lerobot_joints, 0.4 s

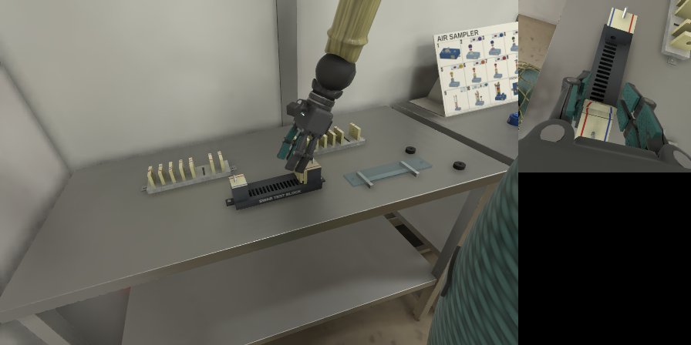R joints 154 6 -9 136 76 -27 42, 563 -212 92, 25 42 -87, 82 -57 -4, 51. Torso joints 605. Base. Camera 232 259 457, 57 -59 -57, -76 -64 -10
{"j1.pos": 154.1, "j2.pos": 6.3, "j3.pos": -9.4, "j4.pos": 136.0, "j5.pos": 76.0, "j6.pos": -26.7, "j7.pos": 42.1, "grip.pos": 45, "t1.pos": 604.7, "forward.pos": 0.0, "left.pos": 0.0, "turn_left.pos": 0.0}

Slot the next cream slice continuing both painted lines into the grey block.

{"j1.pos": 155.2, "j2.pos": 7.4, "j3.pos": -8.3, "j4.pos": 137.1, "j5.pos": 79.0, "j6.pos": -23.7, "j7.pos": 38.4, "grip.pos": 37, "t1.pos": 604.7, "forward.pos": 0.1, "left.pos": 0.0, "turn_left.pos": 0.0}
